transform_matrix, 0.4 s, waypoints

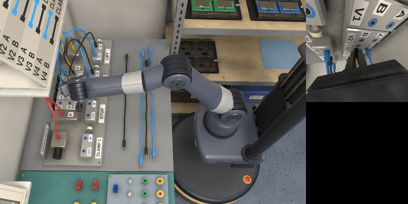R 720 -92 66, 34 -60 -73, 87 50 -1, 11. Base. Camera 426 545 1073, -4 -48 -88, -100 1 4
matrix: -0.365 0.868 0.337 0.720 0.631 0.497 -0.596 -0.092 -0.685 -0.005 -0.729 0.066; gripper: 0.011
base: 0.000 0.000 0.000

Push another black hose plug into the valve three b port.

matrix: -0.361 0.871 0.332 0.720 0.632 0.491 -0.600 -0.093 -0.686 -0.007 -0.728 0.067; gripper: 0.023
